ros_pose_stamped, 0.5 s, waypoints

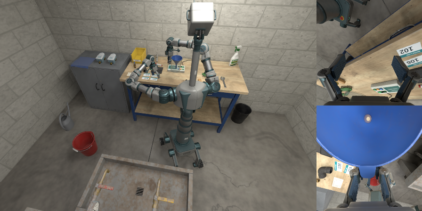R 487 52 1166, 1 0 -100, -100 -2 -1, 20. L 445 207 1041, -8 -24 -97, 91 37 -16, 96. Base. Camera -837 514 1954, 67 -17 -72, -25 -97 -1
right_pose: {position: {x: 0.4872, y: 0.0524, z: 1.1662}, orientation: {x: -0.713, y: 0.701, z: -0.002, w: 0.001}}
right_gripper: {position: 0.0201}
left_pose: {position: {x: 0.4449, y: 0.2071, z: 1.0415}, orientation: {x: 0.546, y: 0.828, z: -0.121, w: 0.034}}
left_gripper: {position: 0.0959}
base: {forward: 0.0000, left: 0.0000, turn_left: 0.000}

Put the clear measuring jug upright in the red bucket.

right_pose: {position: {x: 0.4872, y: 0.0459, z: 1.1665}, orientation: {x: -0.713, y: 0.701, z: -0.002, w: 0.002}}
right_gripper: {position: 0.0000}
left_pose: {position: {x: 0.4452, y: 0.2014, z: 1.0424}, orientation: {x: 0.547, y: 0.828, z: -0.118, w: 0.032}}
left_gripper: {position: 0.0960}
base: {forward: 0.0201, left: 0.0140, turn_left: 0.039}
